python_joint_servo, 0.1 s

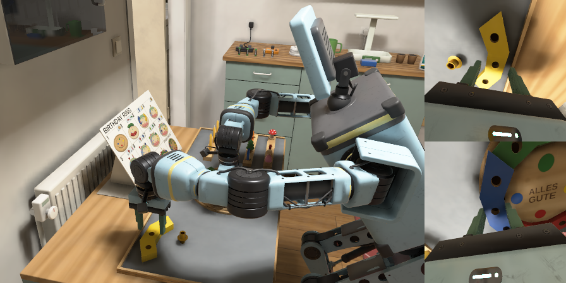R joints 127 -3 -91 82 91 -88 85, 478 99 74, 0 1 -100, 0 -100 -1, 44. L joints 132 34 -105 61 -80 82 -68, 667 306 56, -1 0 -100, 100 -7 -1, 60. Torso joints 248. Base. Camera 331 1111 781, 18 -88 -45, -98 -21 3
right.servo_j([2.225, -0.045, -1.596, 1.438, 1.592, -1.537, 1.484])
right.gripper.move(0.044)
left.servo_j([2.303, 0.593, -1.832, 1.073, -1.398, 1.433, -1.182])
left.gripper.move(0.060)
torso.move(0.248)
base.move(0.000, 0.000, 0.000)

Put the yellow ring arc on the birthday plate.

right.servo_j([2.205, -0.044, -1.608, 1.438, 1.573, -1.522, 1.484])
right.gripper.move(0.034)
left.servo_j([2.286, 0.590, -1.833, 1.066, -1.403, 1.418, -1.186])
